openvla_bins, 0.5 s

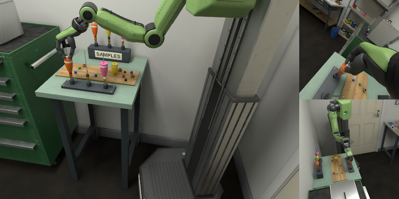R -373 -199 896, -11 82 56, -99 -13 -2, 11, tips 15 34 124, 24 60 125, 6 61 125, -10 41 61. Base. Camera 548, 7 -81 -59

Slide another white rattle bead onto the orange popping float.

128 125 132 127 131 130 49 128 126 128 128 128 128 128 128 128 128 128 128 128 128 128
